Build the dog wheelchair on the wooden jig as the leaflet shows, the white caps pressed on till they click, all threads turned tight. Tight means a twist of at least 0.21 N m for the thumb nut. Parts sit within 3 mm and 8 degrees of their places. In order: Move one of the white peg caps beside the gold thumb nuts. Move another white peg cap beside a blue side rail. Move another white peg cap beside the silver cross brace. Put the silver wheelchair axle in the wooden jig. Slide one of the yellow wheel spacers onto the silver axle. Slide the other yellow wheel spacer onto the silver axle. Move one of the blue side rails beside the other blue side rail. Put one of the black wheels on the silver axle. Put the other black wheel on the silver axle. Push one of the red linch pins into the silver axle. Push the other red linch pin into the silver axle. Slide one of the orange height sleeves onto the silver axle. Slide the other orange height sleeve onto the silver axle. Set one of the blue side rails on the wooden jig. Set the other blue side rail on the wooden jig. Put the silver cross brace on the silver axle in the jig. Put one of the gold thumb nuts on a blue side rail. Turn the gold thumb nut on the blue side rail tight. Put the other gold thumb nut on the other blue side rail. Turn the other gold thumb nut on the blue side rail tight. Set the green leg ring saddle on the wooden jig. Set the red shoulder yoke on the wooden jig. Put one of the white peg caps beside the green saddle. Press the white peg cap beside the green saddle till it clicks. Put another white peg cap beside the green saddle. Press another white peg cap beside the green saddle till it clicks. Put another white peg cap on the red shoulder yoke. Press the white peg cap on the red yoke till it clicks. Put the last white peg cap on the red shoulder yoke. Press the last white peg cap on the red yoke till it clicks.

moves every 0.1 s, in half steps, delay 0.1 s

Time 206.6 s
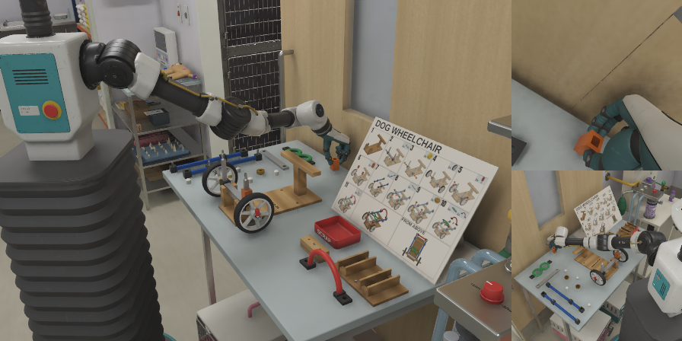C525 R561678636500600500592500539019t515529624i523563626m506562625r491541561l479539555e476616575

Rr500500497l500501498
R495492498
hold
Rr499501498l500501498
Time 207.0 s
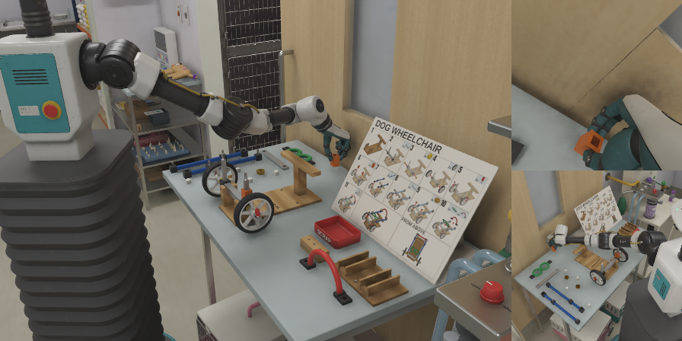C525 R561676636500600500592500539019t515528624i523563626m506562625r491540558l479540553e477615574

hold
hold
R494494496r500502499
hold
R496494495
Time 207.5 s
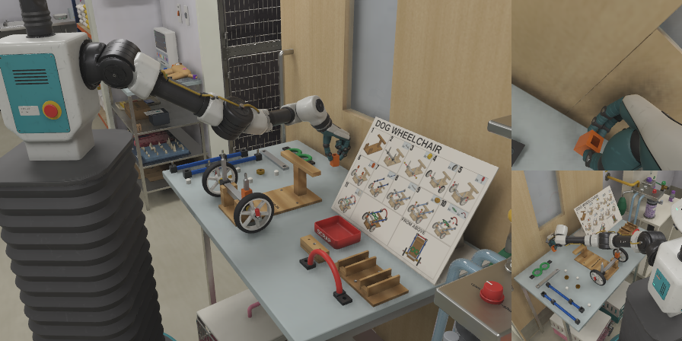C525 R561675636500600500592500539019t515528624i523563626m506562625r490542556l478541551e477615574

hold
hold
hold
R477482507500496500500
R455470517502490499500
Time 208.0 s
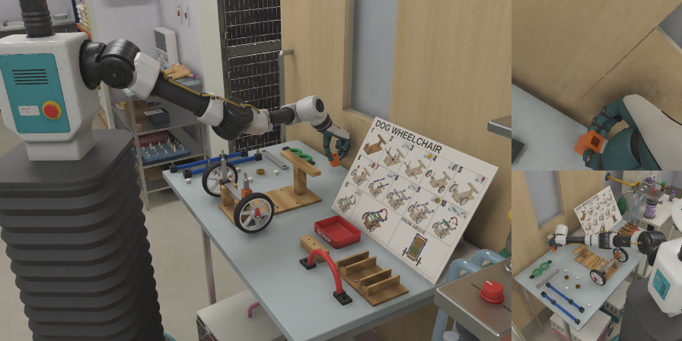C525 R561675636500600500592500539019t515528624i523563626m506562625r490543556l478541551e477615573

R429456527501482497500
R413450532500478500500
R405444538500476500500
R403444539501476502500
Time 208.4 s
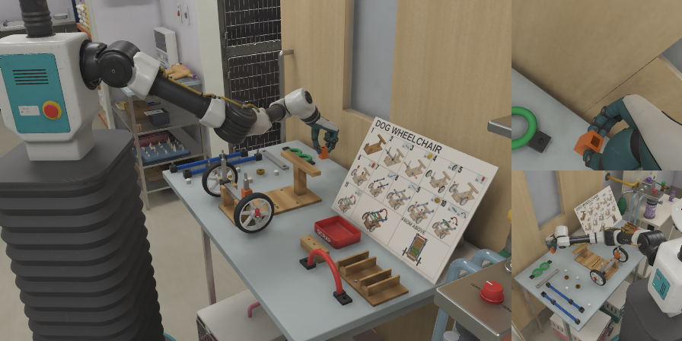C525 R549668641501600500588499548019t515529624i523563626m506562625r490543556l478541551e480613562

R403444539501476502500
R404444541501476502500
R406444540500476500500
R406444540500476500500
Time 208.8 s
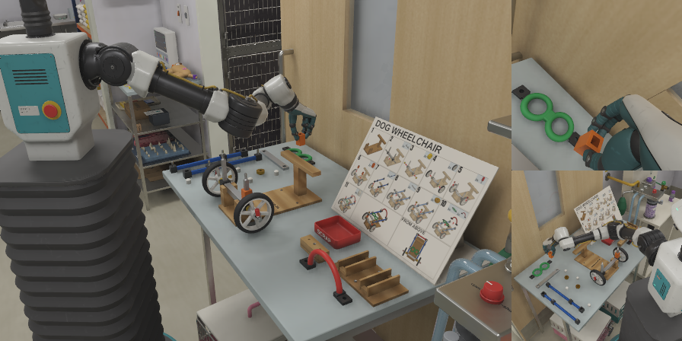C525 R528657650501600501577499563019t515529624i523563626m506562625r490543556l478541551e485606555

R404442541501476502500
R404444541501476502500
R406446540500476500500
R408446539500476500500
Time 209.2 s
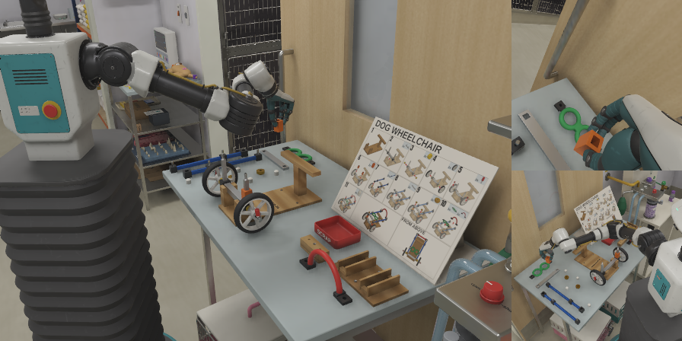C525 R509646658501600501565498576019t515529624i523563626m506562625r490543556l478541551e483609559

R421452535500480500500
R434460529500482500500
R454474520500488500500
R470482512500492500500
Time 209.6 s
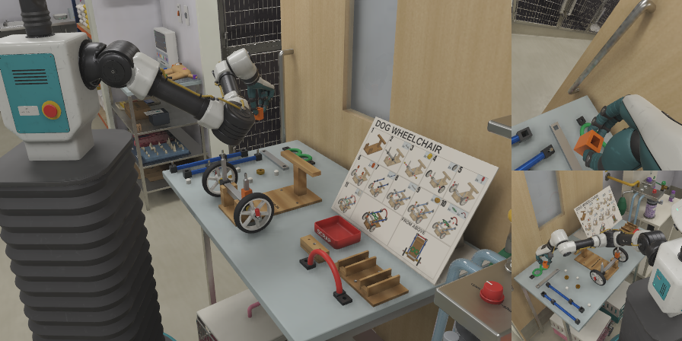C525 R494637664501600502554498584019t515529624i523563626m506562625r490543556l478541551e477618567

R486490504
R494494501
hold
hold
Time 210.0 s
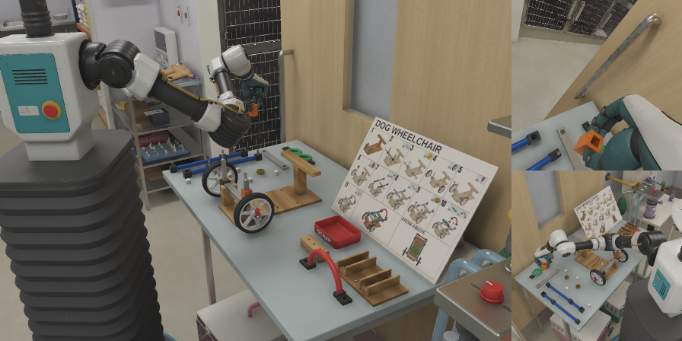C525 R492636665501600502553498585019t515529624i523563626m506562625r490543556l478541551e476619569

hold
hold
R499498503
R499500503
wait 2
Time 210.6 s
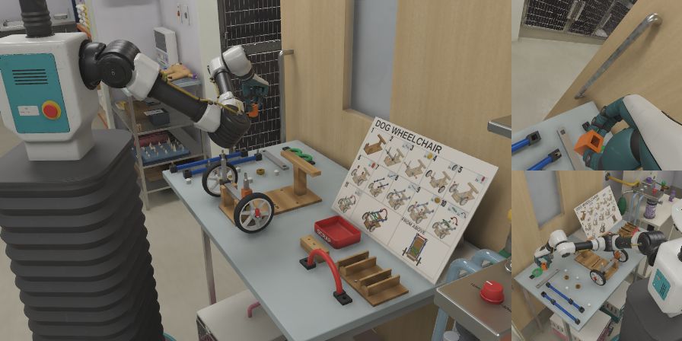C525 R492636665501600502553498585019t515529624i523563626m506562625r490543556l478541551e475619569

hold
B500502497
B498506487
B496513472
R492492497500500500500 B495520457
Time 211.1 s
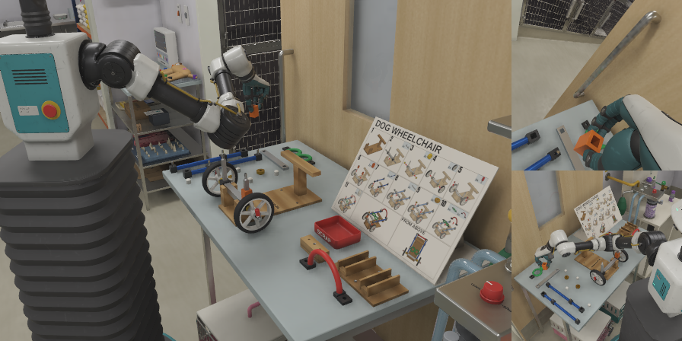C525 R493637664500600501554499584019t515529624i523563626m506562625r490543556l478541551e474620567

B494526446
B493530437
B492534430
B492535427
